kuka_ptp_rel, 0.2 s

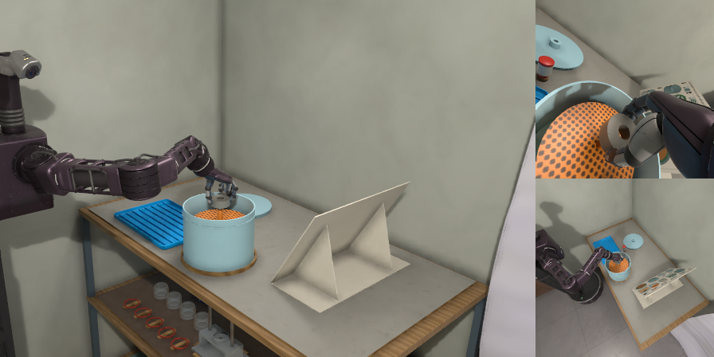R joints 112 71 -110 110 65 -65 57, 517 -323 205, 4 -1 -100, 98 -22 4, 49, tips 13 8 104, 20 69 105, 5 70 105, -8 35 47, -18 35 43. Torso joints 621. Base. Camera -402 -1546 835, 63 70 -34, 75 -66 4

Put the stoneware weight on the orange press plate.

PTP_REL {A1 -2.91, A2 0.14, A3 -0.70, A4 0.42, A5 -3.00, A6 2.32, A7 2.10}
GRIP(34.1)
